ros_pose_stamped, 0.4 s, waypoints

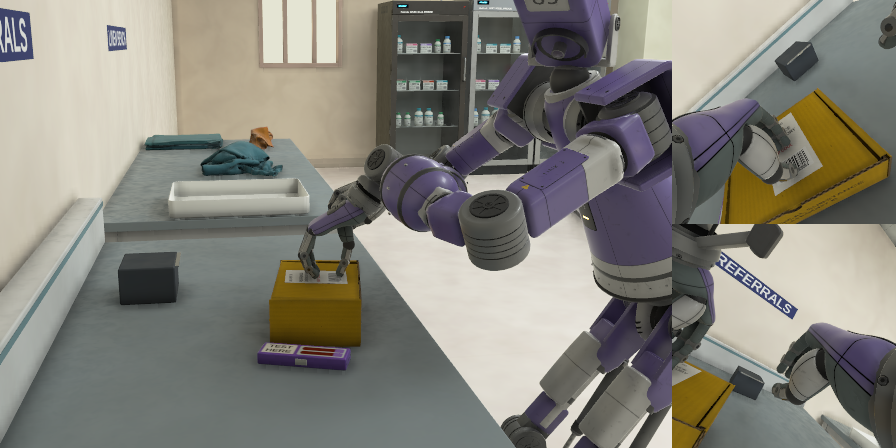R 496 -159 957, 81 -6 -58, 58 -11 81, 16, tips 15 31 124, 21 62 125, 4 62 125, -13 63 122. L 540 -7 898, 3 0 -100, -99 16 -3, 29, tips 15 -25 125, 21 -68 125, 4 -69 125, -12 -69 122. Base. Camera 729 1326 1311, -15 -96 -24, -99 15 0
right_pose: {position: {x: 0.4959, y: -0.1589, z: 0.9575}, orientation: {x: 0.672, y: 0.583, z: 0.323, w: 0.322}}
right_gripper: {position: 0.0157}
right_thumb: {thumb_x: 0.0153, thumb_y: 0.0314, thumb_z: 0.1241}
right_index: {index_x: 0.0205, index_y: 0.0619, index_z: 0.1250}
right_middle: {middle_x: 0.0043, middle_y: 0.0621, middle_z: 0.1248}
right_ring: {ring_x: -0.0130, ring_y: 0.0629, ring_z: 0.1216}
left_pose: {position: {x: 0.5402, y: -0.0069, z: 0.8984}, orientation: {x: -0.647, y: 0.763, z: -0.011, w: 0.010}}
left_gripper: {position: 0.0291}
left_thumb: {thumb_x: 0.0151, thumb_y: -0.0245, thumb_z: 0.1247}
left_index: {index_x: 0.0211, index_y: -0.0684, index_z: 0.1252}
left_middle: {middle_x: 0.0039, middle_y: -0.0688, middle_z: 0.1254}
left_ring: {ring_x: -0.0125, ring_y: -0.0691, ring_z: 0.1218}
base: {forward: 0.0000, left: 0.0000, turn_left: 0.000}

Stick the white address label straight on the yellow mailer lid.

right_pose: {position: {x: 0.4974, y: -0.1754, z: 0.9615}, orientation: {x: 0.673, y: 0.582, z: 0.323, w: 0.323}}
right_gripper: {position: 0.0158}
right_index: {index_x: 0.0205, index_y: 0.0620, index_z: 0.1250}
right_middle: {middle_x: 0.0043, middle_y: 0.0614, middle_z: 0.1249}
right_ring: {ring_x: -0.0130, ring_y: 0.0631, ring_z: 0.1216}
left_pose: {position: {x: 0.5408, y: -0.0068, z: 0.8917}, orientation: {x: -0.647, y: 0.763, z: -0.010, w: 0.009}}
left_gripper: {position: 0.0290}
left_thumb: {thumb_x: 0.0153, thumb_y: -0.0248, thumb_z: 0.1247}
left_index: {index_x: 0.0210, index_y: -0.0694, index_z: 0.1253}
left_middle: {middle_x: 0.0039, middle_y: -0.0690, middle_z: 0.1255}
left_ring: {ring_x: -0.0125, ring_y: -0.0692, ring_z: 0.1218}
